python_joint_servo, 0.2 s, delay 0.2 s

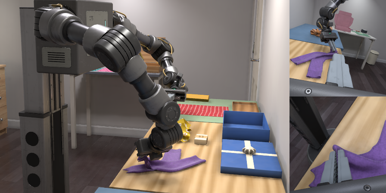R joints 84 36 -140 86 -22 52 -162, 394 -225 51, -53 62 -58, 76 65 0, 3. L joints 54 55 -102 108 9 38 -131, 400 122 176, 0 -100 0, -100 0 0, 0. Torso joints 782. Base. Camera 757 -1477 523, -27 94 -20, 96 28 1
right.servo_j([1.472, 0.620, -2.438, 1.496, -0.383, 0.911, -2.826])
right.gripper.move(0.003)
left.servo_j([0.942, 0.964, -1.782, 1.882, 0.155, 0.657, -2.278])
left.gripper.move(0.000)
torso.move(0.782)
base.move(0.000, 0.000, 0.000)

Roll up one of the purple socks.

right.servo_j([1.461, 0.624, -2.449, 1.484, -0.378, 0.915, -2.844])
right.gripper.move(0.000)
left.servo_j([0.943, 0.963, -1.782, 1.882, 0.155, 0.656, -2.278])
